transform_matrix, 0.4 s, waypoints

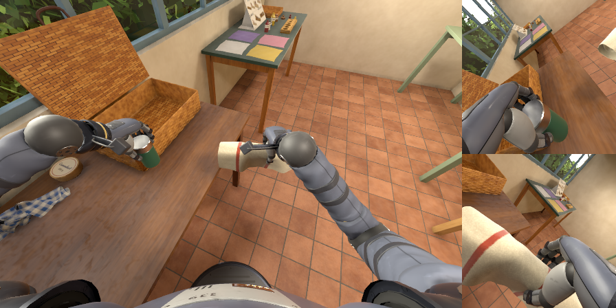R 494 -121 212, 18 -1 -98, 98 0 18, 52, tips 16 8 124, 21 75 126, 3 75 126, -13 72 121, -28 69 109. L 463 259 263, 14 -4 -99, -96 25 -14, 48, tips 15 -14 125, 21 -76 126, 4 -76 125, -13 -70 122, -27 -72 109. Base. Head 0 52. Camera 126 0 664, 62 0 -79, 0 -100 0
right matrix: -0.001 0.984 0.176 0.494 1.000 0.003 -0.007 -0.121 -0.008 0.176 -0.984 0.212; gripper: 0.052; thumb: 0.016 0.008 0.124; index: 0.021 0.075 0.126; middle: 0.003 0.075 0.126; ring: -0.013 0.072 0.121; little: -0.028 0.069 0.109
left matrix: -0.256 -0.957 0.139 0.463 -0.967 0.254 -0.038 0.259 0.001 -0.144 -0.990 0.263; gripper: 0.048; thumb: 0.015 -0.014 0.125; index: 0.021 -0.076 0.126; middle: 0.004 -0.076 0.125; ring: -0.013 -0.070 0.122; little: -0.027 -0.072 0.109
base: 0.000 0.000 0.000
head: 0.001 0.907

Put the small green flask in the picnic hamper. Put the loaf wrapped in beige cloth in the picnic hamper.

right matrix: -0.001 0.984 0.177 0.493 1.000 0.003 -0.008 -0.121 -0.008 0.177 -0.984 0.213; gripper: 0.038; thumb: 0.016 0.029 0.122; index: 0.020 0.062 0.123; middle: 0.004 0.067 0.124; ring: -0.012 0.070 0.121
left matrix: -0.256 -0.956 0.140 0.463 -0.967 0.254 -0.038 0.259 0.001 -0.145 -0.989 0.264; gripper: 0.033; thumb: 0.015 -0.032 0.122; index: 0.020 -0.065 0.123; middle: 0.005 -0.069 0.124
base: 0.000 0.000 -0.014
